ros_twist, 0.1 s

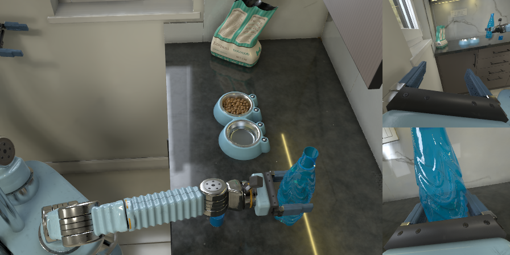R 462 -752 976, 72 -70 0, -70 -72 0, 81. L 346 293 973, 65 -75 -7, -73 -60 -32, 94. Camera -105 -872 1823, 49 42 -77, 66 -75 1

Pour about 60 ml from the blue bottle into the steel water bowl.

right_twist: {linear: {x: 0.000, y: -0.001, z: 0.009}, angular: {x: 0.02, y: 0.00, z: -0.01}}
right_gripper: {position: 0.072}
left_twist: {linear: {x: 0.000, y: 0.000, z: 0.000}, angular: {x: 0.00, y: 0.00, z: 0.00}}
left_gripper: {position: 0.094}
